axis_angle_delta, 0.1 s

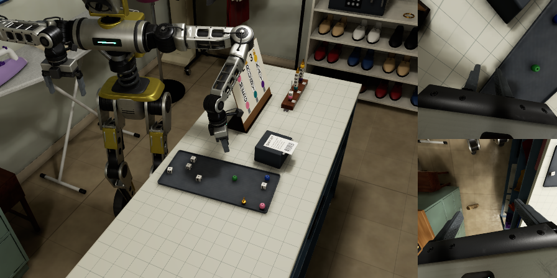R 356 -69 332, 0 0 -100, 0 100 0, 110. L 269 490 63, -4 20 -98, 98 21 0, 30. Base. Camera 1460 680 1113, -75 -16 -64, -18 98 -4

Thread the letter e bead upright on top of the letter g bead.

right position: 0.0 0.0 0.0
left position: 4.6 -2.8 -0.4; rotation: 0.51 0.05 -0.86 8.6
